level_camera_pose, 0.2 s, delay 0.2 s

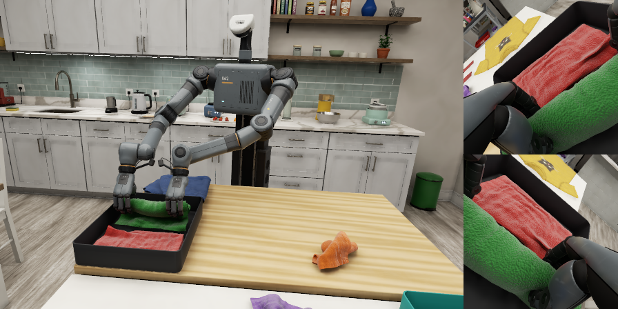R -382 530 1030, 2 98 18, -8 18 -98, 17, tips 18 32 123, 25 64 124, 6 66 124, -14 61 121. L -203 526 1006, 2 99 16, 7 -16 98, 16, tips 17 -30 123, 25 -61 125, 6 -63 124, -14 -59 122. Base. Camera 1388, 1 28 96, 100 -3 0
R405633508502598518492518402017t500500500i500500500m500500500r500500500 L449631501502599516507484598016t500500500i500500500m500500500r500500500 B500500500

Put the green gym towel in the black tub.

R405635514502596527492527404002t500508498i500495499m500497499r500499499 L450634507503597524507476597001t502488497i499506498m500502499r500501500
